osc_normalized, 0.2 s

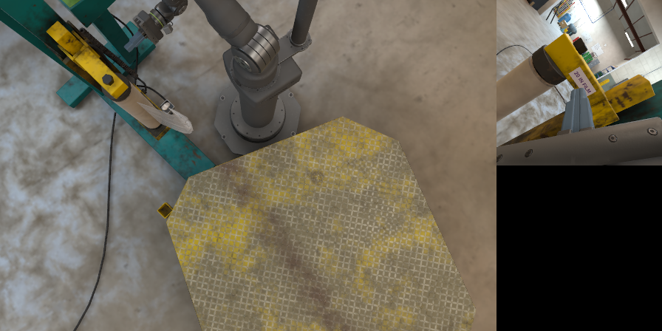R 344 -294 877, 98 21 0, 7 -30 95, 0. Camera 294 398 2232, -5 -9 -99, -83 56 -1

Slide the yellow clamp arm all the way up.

[-0.001, -0.003, -0.001, 0.004, -0.004, -0.003, 1.00]
